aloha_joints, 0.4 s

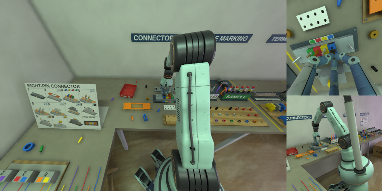R joints 48 24 96 10 53 -53, 326 -375 69, -1 0 -100, 100 -2 -1, 1, tips 0 -9 147, 7 4 146, -8 4 147. Torso joints 157. Base. Head -45 45. Camera 39 153 609, 50 -50 -71, -70 -71 0
[0.842, 0.413, 1.683, 0.178, 0.925, -0.923, 0.01, 0.000, -0.009, 0.147, 0.007, 0.004, 0.146, -0.008, 0.004, 0.147, 0.157, 0.000, 0.000, 0.000, -0.779, 0.788]

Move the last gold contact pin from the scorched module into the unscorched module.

[0.844, 0.400, 1.678, 0.176, 0.943, -0.922, 0.00, 0.000, 0.005, 0.139, -0.008, -0.005, 0.136, 0.008, -0.005, 0.136, 0.157, 0.000, 0.000, 0.000, -0.778, 0.788]
